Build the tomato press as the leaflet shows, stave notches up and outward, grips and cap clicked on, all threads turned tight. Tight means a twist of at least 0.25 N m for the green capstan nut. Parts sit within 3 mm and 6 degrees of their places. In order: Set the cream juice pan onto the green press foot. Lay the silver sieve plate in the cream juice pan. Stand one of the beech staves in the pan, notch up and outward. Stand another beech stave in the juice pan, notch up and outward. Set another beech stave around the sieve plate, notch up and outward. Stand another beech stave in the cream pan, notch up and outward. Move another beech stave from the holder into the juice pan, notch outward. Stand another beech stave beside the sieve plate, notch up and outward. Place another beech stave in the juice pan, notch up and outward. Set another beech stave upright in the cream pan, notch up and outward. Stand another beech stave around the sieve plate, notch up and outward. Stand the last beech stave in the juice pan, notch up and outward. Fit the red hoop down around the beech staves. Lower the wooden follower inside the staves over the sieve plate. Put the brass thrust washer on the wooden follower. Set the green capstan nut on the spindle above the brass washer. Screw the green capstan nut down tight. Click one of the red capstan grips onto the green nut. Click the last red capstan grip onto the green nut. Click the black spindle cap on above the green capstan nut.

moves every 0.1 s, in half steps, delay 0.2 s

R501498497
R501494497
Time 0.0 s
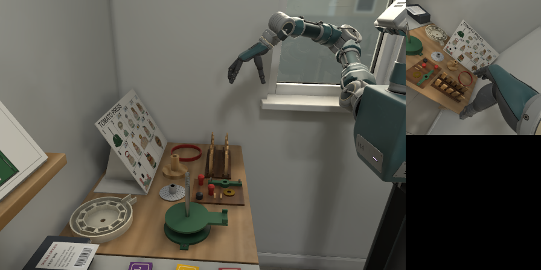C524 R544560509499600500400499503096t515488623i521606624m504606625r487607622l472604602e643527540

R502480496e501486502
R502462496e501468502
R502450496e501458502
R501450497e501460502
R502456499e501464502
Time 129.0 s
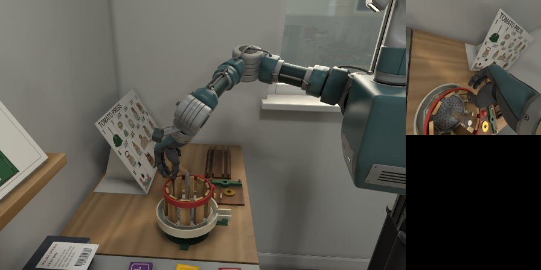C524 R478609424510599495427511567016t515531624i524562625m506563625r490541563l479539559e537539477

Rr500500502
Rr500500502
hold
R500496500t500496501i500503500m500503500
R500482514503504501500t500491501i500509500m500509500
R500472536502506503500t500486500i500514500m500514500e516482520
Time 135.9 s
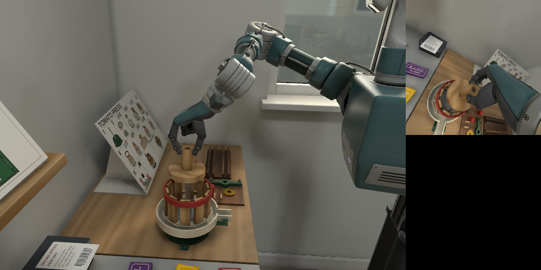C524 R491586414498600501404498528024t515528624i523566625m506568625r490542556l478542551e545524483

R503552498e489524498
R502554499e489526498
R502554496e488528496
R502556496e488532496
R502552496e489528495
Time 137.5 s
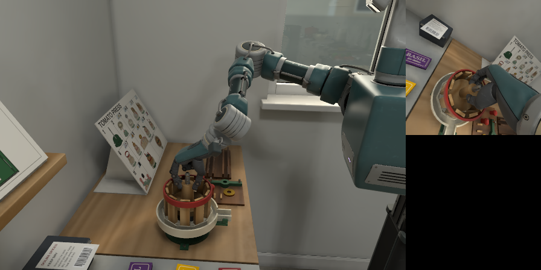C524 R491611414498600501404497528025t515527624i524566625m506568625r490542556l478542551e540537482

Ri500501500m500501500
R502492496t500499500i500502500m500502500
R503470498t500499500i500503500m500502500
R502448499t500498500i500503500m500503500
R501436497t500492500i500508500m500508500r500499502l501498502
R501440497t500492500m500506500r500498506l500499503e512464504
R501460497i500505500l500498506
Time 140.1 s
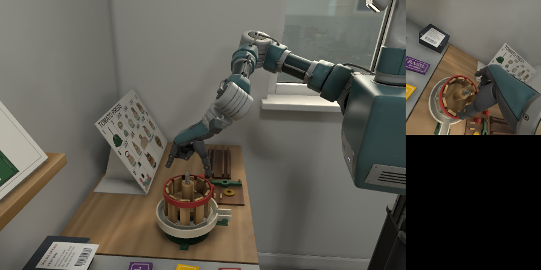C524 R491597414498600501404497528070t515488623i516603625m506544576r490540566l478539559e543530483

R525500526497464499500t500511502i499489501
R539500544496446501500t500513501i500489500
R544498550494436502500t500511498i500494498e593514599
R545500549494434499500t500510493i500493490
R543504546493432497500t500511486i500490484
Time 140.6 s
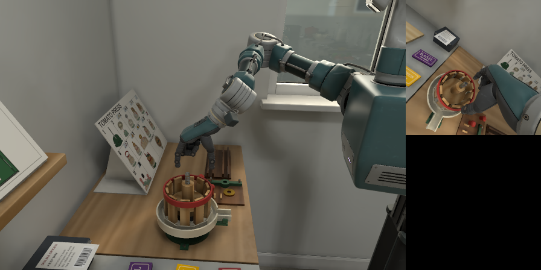C524 R498598421498600498400498495050t515502624i515590625m506544574r490540566l478539559e556532498

R539510544495434496500t501511492i500493496
R535516541495434496500t501515497i502487498m500500497r500500498l501500498
R533520538495436496500t500501495i500499495m500499500r501500500l501500500
R528526534495436496500t500507494i501493495m500500499r500500499l500500499
R527534533495436496500t499492498i499508499m500500501r500500501l500500501e528558520
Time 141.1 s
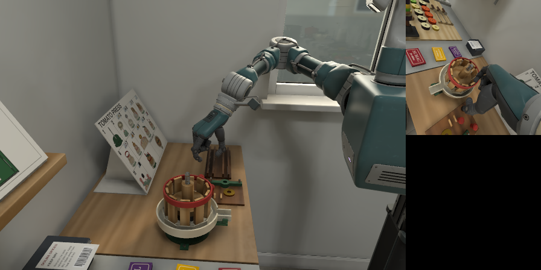C524 R508601433503600494420499441024t516520613i516574614m506544573r490540565l479539558e577537513

R525542529497432495500t500499500i500500499
R526548528497432495500t500509499i501491496m500500498r500500498l500500499
R523550523497432495500t500499500i500502500m500500501r500500501l500500501
R525554522498432494500t500504498i500498498m500500499r500500499l500500499
R522556522500430493500t500493498i499507498m500500502r500500502l500500501
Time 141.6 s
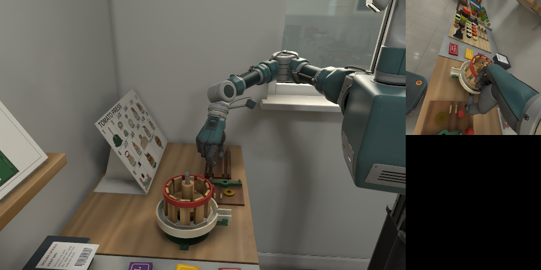C524 R514612441511599494466499406020t516522610i516571610m506544573r490540565l479539558e578551515

R522558522501432494500t500494499i500505499m500500501r500500501e457528479
R522556522501432494500t500494500e454520475
R523556523504432495500
R525556522504432495500
R525556522504432495500
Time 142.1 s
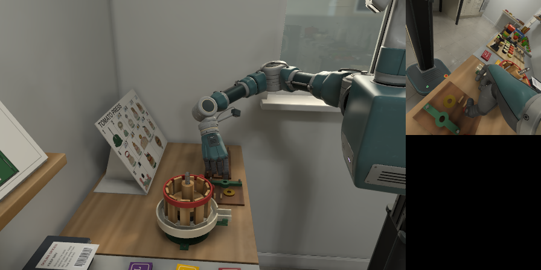C524 R520627448517598504526499403032t516515608i516579609m506543574r490540566l478539559e568558510

R525556522504432495500
R523554520505436497500e463520470
R520546518505444497500e467512472
R515534512503458498500e477508480
R508518504502478499500
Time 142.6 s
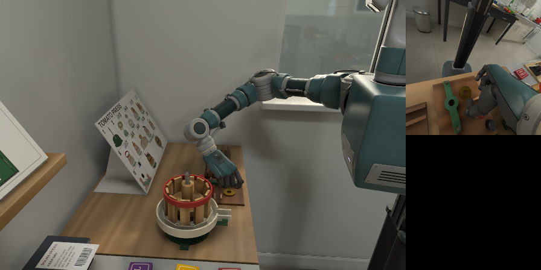C524 R525641455515597517574500433032t516514608i516580609m506543574r490540566l478539559e558564502

hold
R502498499
hold
R501504497
R501520497503500501500
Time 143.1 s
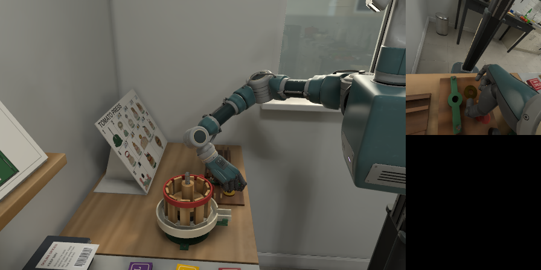C524 R526643456514597519581500441032t516514608i516580609m506543574r490540566l478539559e557565501

R501530497
R502530499
R502522499
R502512499
hold
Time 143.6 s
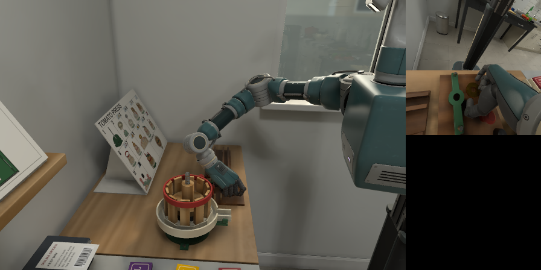C524 R526649456514597520581501441032t516515608i516580609m506543574r490540566l478539559e556568499

hold
Rt500504498i500495498
Rt500505498
hold
Rt501505500i501495500
hold
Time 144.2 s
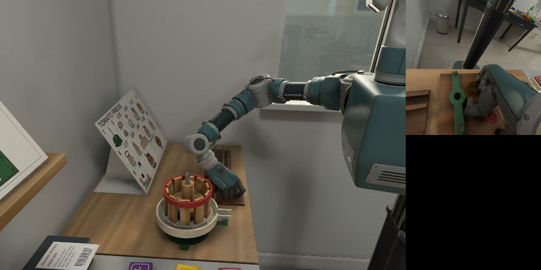C524 R526650456514597520581501441026t516518606i516575607m506543574r490540566l478539559e556568499

Ri501495500
Rt500498500i500499500
Rt499501499i500497499m500500498r500500498l501500499
Rt500504499i501496498m500500497r500500497l501500497
Rm500500497r500500497
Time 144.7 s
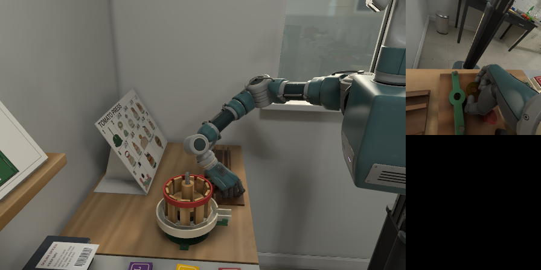C524 R526650456514597520581501441022t517520607i517572608m506543574r490540566l478539559e556568499

R501496497t501506499i501494499m500500497r500500497l501500497
R501488497m500500497r500500497
R501478497m500500497r500500497l500500498
R501464497m500500497r500500497l500500498
R496448491500504500500e499472506
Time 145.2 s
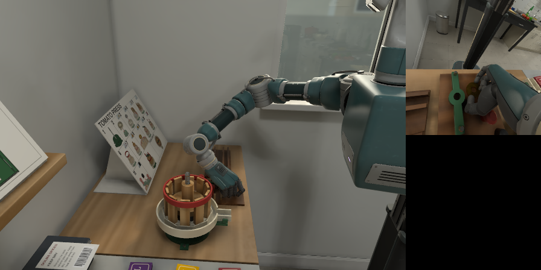C524 R526648456514597520581501441021t517521607i517570608m506544569r490540561l479539555e556567500

R480430475500514500500t500506498m500500497r500501497l500501498e493468500
R465418459500524500500e486466493
R457414447500530500500m500500497l500501498e478466486
R455414444500532500500
R453416445500534500500m500501498r499501499l500501499
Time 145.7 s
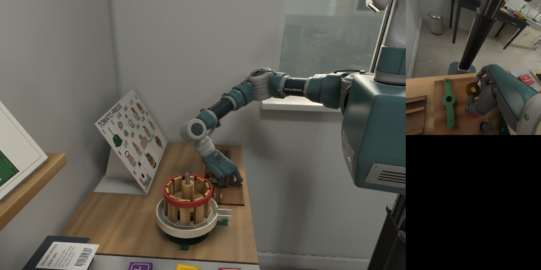C524 R520630448516597518571501430020t517522607i517571608m506544564r490541557l479540552e554559499

R453416445500534500500
R453416445500532500500e479466480
R455414444500532500500r500502499e476462475
R454416442500534500500e479466476
R450428437500536500500e474472469
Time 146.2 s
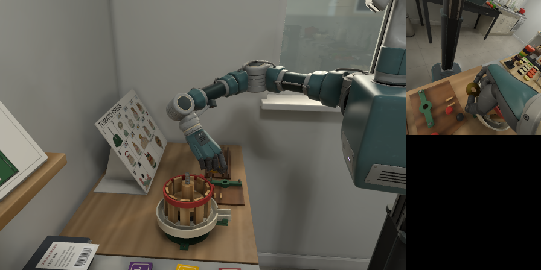C524 R509610436520597512550501413021t517522607i517571608m506545563r490542556l478541551e548551494

R443450430500536500500e471478461
R440476429501534502500e468490456
R450508437499528503500e471504461
R464526454499520503500
R484522477
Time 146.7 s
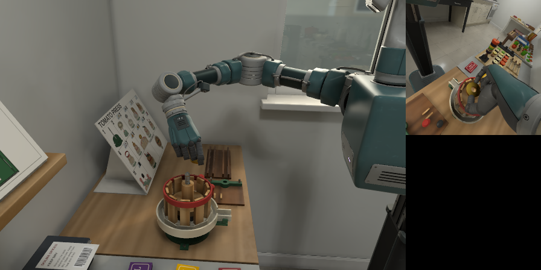C524 R495597419524597506521501402021t517522607i517571608m506545562r490543556l478542551e540546484

hold
R503500498500500500500
hold
hold
R501502497497500495500
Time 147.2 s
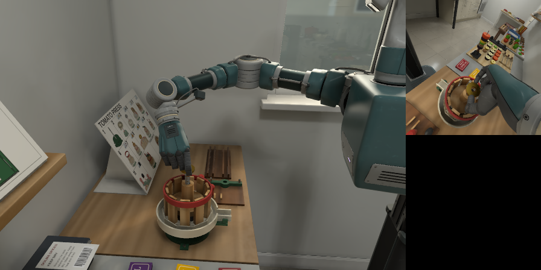C524 R491600415524597504515500401021t517522607i517571608m506545562r490543556l478542551e539547482

R502506496495502489500
R502512496495502489500
R502516496
R503520498
R502522499
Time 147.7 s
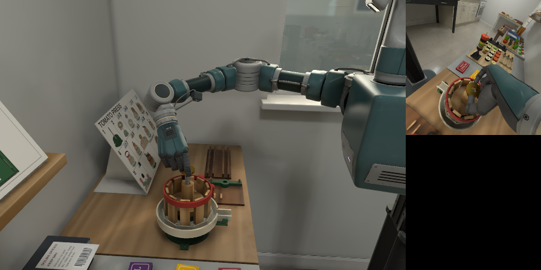C524 R492602414530596501514496401021t517522607i517571608m506545562r490543556l478542551e538551481

R502524499
R503524498
R503524498
R503522498
R503514498
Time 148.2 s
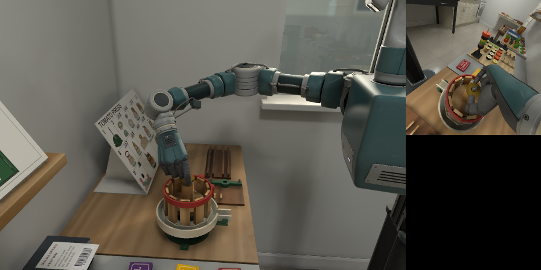C524 R492608414530596501514496401021t516522607i517571608m506545562r490543556l478542551e538554481

hold
hold
Rt501504499i500495498
R501496497t500501500i500498500
Rt500499500i500501500
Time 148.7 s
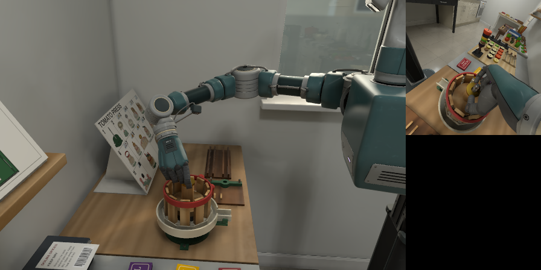C524 R492611414530596501514496401021t516522607i517571608m506545562r490543556l478542551e538555481

R501496497t499498500i500502500
R503496498t499497500i500503500e499496498
R503492498t499494501i499507500m500499505r500499502l501498502e495492496
R501474497t499492504i498509503m500499506r500498506l501498506e500482500
R501456497m500500506r500499504
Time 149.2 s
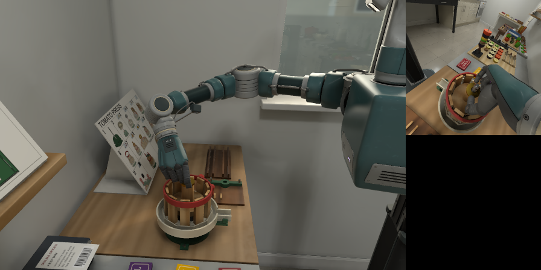C524 R492610414530596501514496401025t516519607i517573608m506545563r490543556l478541551e538554481

R501440497t500497502m500500506r500499502l500499503
R503444498m500500505r500498504l500500502
R502464499m500500504
Rl500500502
Rr500500502
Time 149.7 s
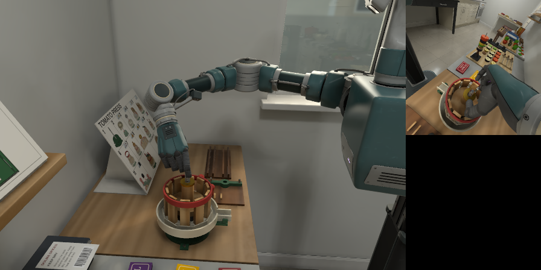C524 R492598414529596501514496401035t515512610i515581611m506544573r490540563l478539557e539549482

Rl500500502
Rr500501501
Rt500499503i501503504m500500504
Rt501492510i502511511m499505523l501500500
Rt501484513i505518513m499522542
Rt500481509i505516508m500554543
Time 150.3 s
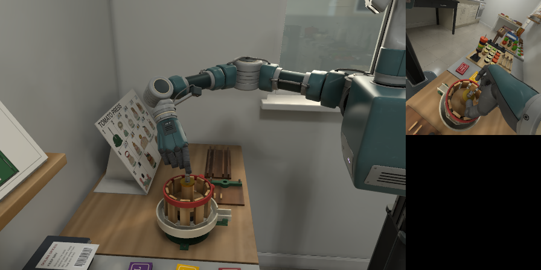C524 R492598414529596501514496401037t515511613i515584614m506543577r490540566l478539560e539549481

Rt500484502i506510501m501552525
Rt499492499i504505499m502538507
Rm501516500
Rt499499500
Ri501501500
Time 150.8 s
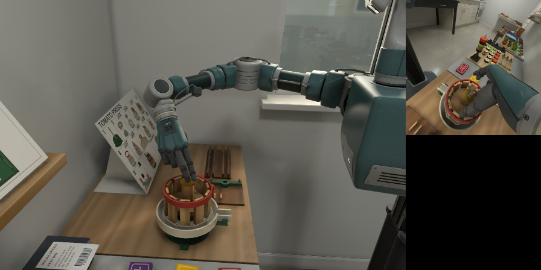C524 R492598414529596501514496401096t516489623i523604625m506603626r490540566l479539560e539549481

hold
R507498500t500507501i500497501m500497500
R532498508499502503500t500511501i500492501m500492500
R561500519500504507500t500512501i500487501m500488500e543486560
R582506536500508510500t500512500i500488500m500488500
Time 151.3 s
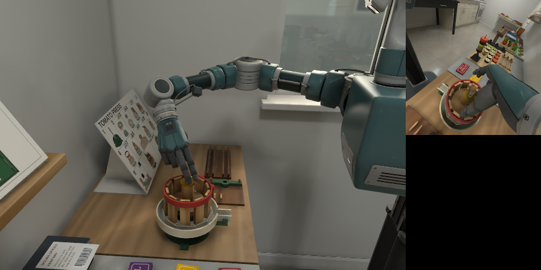C524 R494598415529596500514496401092t515495624i524602625m506602625r490540566l479539560e540548484

R587514547501508512500t500512500i500489500m500488500
R574532559501510512500t500512500i500489500m500488500
R555548567501508512500t500507500i500490500m500489500
R539560572501508512500t500504500i500496500m500495500e574524556
R531562575501508512500t500503500i500499500e574520549
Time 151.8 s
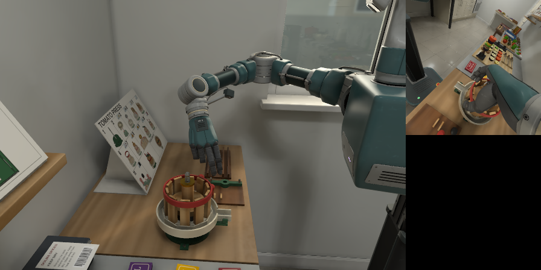C524 R512604429518598499507498400055t515512624i524582626m506583625r490540566l479539560e560549505

R527562576501508512500t501516498i500493499m500494498r500500498l500500498e571520541
R527564576501508509500t500502500i500498500m500498500r500500501l500500499
R527564576502508511500t500496500r500500501l500500501
R527564576502508511500i500503500m500502501l500500501
R526562574503508512500
